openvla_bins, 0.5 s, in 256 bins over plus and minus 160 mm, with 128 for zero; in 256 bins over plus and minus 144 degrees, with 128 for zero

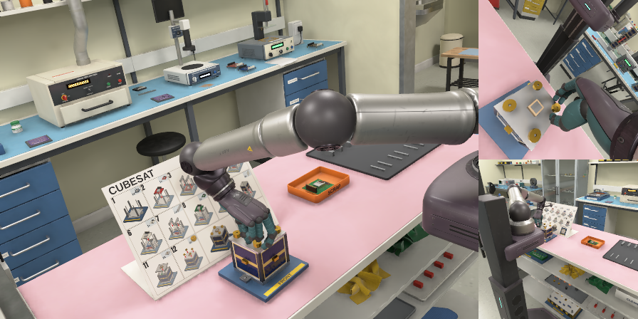R 41 187 1035, 14 90 41, 89 7 -46, 27, tips 15 26 124, 24 68 125, 6 68 125, -10 40 66, -21 40 59. Base. Camera 1585, -14 -90 -41

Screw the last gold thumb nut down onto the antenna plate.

128 128 127 122 87 110 74 128 128 128 128 128 128 128 128 128 128 128 128 128 128 128 128 128 128
